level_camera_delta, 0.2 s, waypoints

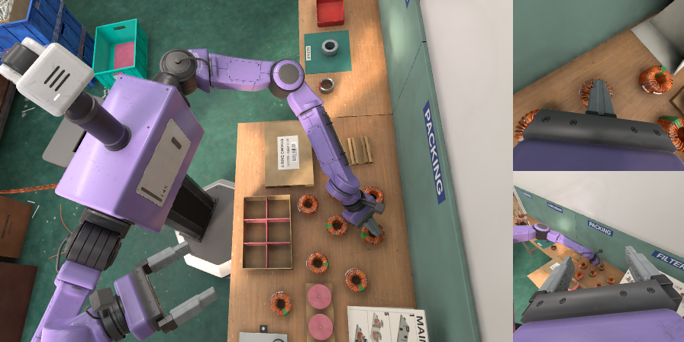R -202 584 44, 81 29 51, 58 -29 -76, 94. L 187 1094 196, 47 73 -50, -73 0 -69, 0. Base. Camera 1165, -15 92 35, 99 16 0

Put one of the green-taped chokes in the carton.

R500499500 L502514500500500500500 B500500500
